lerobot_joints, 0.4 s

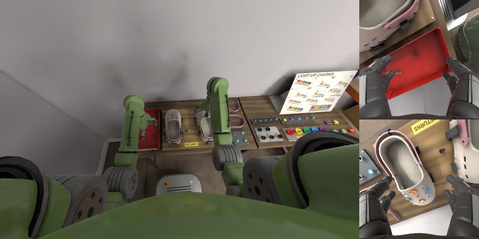R joints 2 -14 62 68 115 157 46, 479 -199 136, 0 4 -100, 42 91 4, 113, tips 19 -64 147, 18 65 147, -18 64 147, -18 -64 147. L joints -5 -36 86 53 52 -134 25, 426 161 103, -5 -3 -100, -87 50 3, 113, tips 19 64 147, 18 -65 147, -18 -63 147, -18 63 147. Torso joints 760. Base. Head -5 60. Camera 99 -6 780, 50 -4 -87, -9 -100 0
{"right_j1.pos": 1.7, "right_j2.pos": -14.3, "right_j3.pos": 62.3, "right_j4.pos": 68.0, "right_j5.pos": 114.9, "right_j6.pos": 156.8, "right_j7.pos": 46.4, "right_grip.pos": 90, "right_thumb_x.pos": 18.9, "right_thumb_y.pos": -64.3, "right_thumb_z.pos": 146.7, "right_index_x.pos": 18.4, "right_index_y.pos": 64.7, "right_index_z.pos": 146.6, "right_middle_x.pos": -18.4, "right_middle_y.pos": 63.8, "right_middle_z.pos": 146.8, "right_ring_x.pos": -18.4, "right_ring_y.pos": -63.7, "right_ring_z.pos": 146.8, "left_j1.pos": -4.6, "left_j2.pos": -36.0, "left_j3.pos": 86.1, "left_j4.pos": 53.0, "left_j5.pos": 52.1, "left_j6.pos": -134.5, "left_j7.pos": 25.4, "left_grip.pos": 90, "left_thumb_x.pos": 18.7, "left_thumb_y.pos": 64.4, "left_thumb_z.pos": 147.0, "left_index_x.pos": 18.4, "left_index_y.pos": -65.0, "left_index_z.pos": 146.6, "left_middle_x.pos": -18.4, "left_middle_y.pos": -63.5, "left_middle_z.pos": 146.8, "left_ring_x.pos": -18.4, "left_ring_y.pos": 63.5, "left_ring_z.pos": 146.7, "t1.pos": 759.6, "forward.pos": 0.0, "left.pos": 0.0, "turn_left.pos": 0.0, "pan.pos": -4.9, "tilt.pos": 60.0}

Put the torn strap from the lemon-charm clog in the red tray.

{"right_j1.pos": 10.6, "right_j2.pos": -12.4, "right_j3.pos": 68.3, "right_j4.pos": 57.8, "right_j5.pos": 119.3, "right_j6.pos": 150.6, "right_j7.pos": 16.5, "right_grip.pos": 92, "right_thumb_x.pos": 18.9, "right_thumb_y.pos": -65.3, "right_thumb_z.pos": 146.5, "right_index_x.pos": 18.4, "right_index_y.pos": 66.2, "right_index_z.pos": 146.4, "right_middle_x.pos": -18.4, "right_middle_y.pos": 65.3, "right_middle_z.pos": 146.6, "right_ring_x.pos": -18.4, "right_ring_y.pos": -66.1, "right_ring_z.pos": 146.6, "left_j1.pos": -9.3, "left_j2.pos": -32.4, "left_j3.pos": 86.5, "left_j4.pos": 50.7, "left_j5.pos": 56.9, "left_j6.pos": -140.5, "left_j7.pos": 22.2, "left_grip.pos": 92, "left_thumb_x.pos": 18.7, "left_thumb_y.pos": 65.8, "left_thumb_z.pos": 146.8, "left_index_x.pos": 18.4, "left_index_y.pos": -65.5, "left_index_z.pos": 146.7, "left_middle_x.pos": -18.4, "left_middle_y.pos": -66.3, "left_middle_z.pos": 146.2, "left_ring_x.pos": -18.4, "left_ring_y.pos": 66.0, "left_ring_z.pos": 146.4, "t1.pos": 759.3, "forward.pos": 0.0, "left.pos": 0.2, "turn_left.pos": 0.0, "pan.pos": -4.8, "tilt.pos": 59.9}
